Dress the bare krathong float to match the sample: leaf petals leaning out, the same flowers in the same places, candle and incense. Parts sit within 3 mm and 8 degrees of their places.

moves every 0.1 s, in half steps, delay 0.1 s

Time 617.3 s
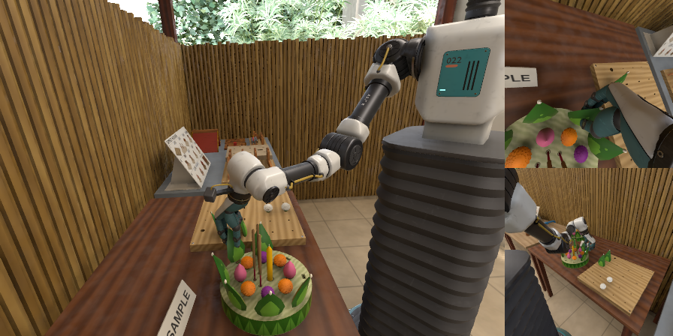C520 R482606391520596481429528565009t516535625i524559626m506559625r490543556l478542551e562552422

R503506500
R503506500
R504506501
R504506501
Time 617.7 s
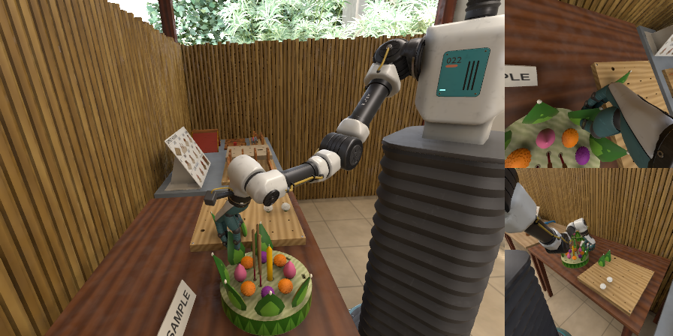C520 R482608391520596481429528565009t516535625i524559626m506559625r490543556l478542551e562552422

R503504500
hold
R503496500
hold
hold
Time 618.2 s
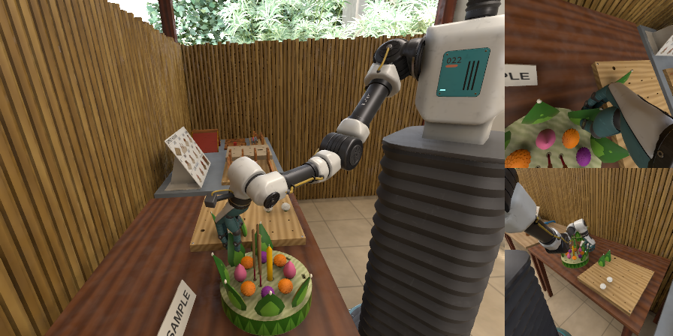C520 R482609391520596481429528565009t516535625i524559625m506559625r490543556l478542551e562552422

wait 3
Rt501509497i499496498m499496498
Rt500503499i500499499m500499499
R502496501t500499500i500501500m500501500
Rt500497500i500503500m501503500
Rt500495500i500505500m500505500
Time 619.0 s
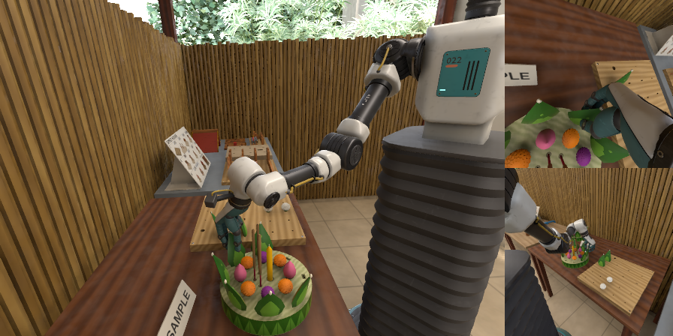C520 R482609391520596481429528565012t515534625i524560625m506560625r490543556l478542551e562552422

Rt500491500i500508500m500509500r500498504l500499504
Rt500493500i500506500m500506500r500499504l500499503
Rt500496500i500503500m500503500r500498507l501498506
Rl500499503
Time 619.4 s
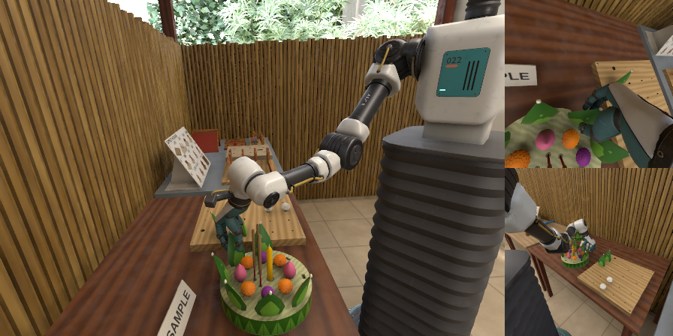C520 R482609391520596481429528565027t515526625i524567625m507568625r490542559l478541554e562552422

Rt500501500r500500504
Rr500500502l500500502
R503494500r500500502
R503492500r500500502
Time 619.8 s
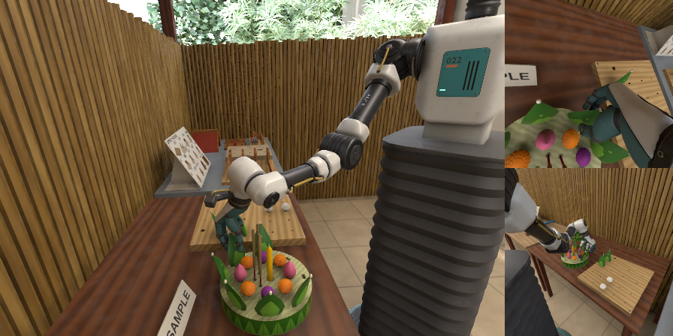C520 R482609391520596481429528565027t515526625i524568625m507568625r490541564l478539558e562552422

R502490501r500500502l501500502
R500488503
R499478504
R495468506
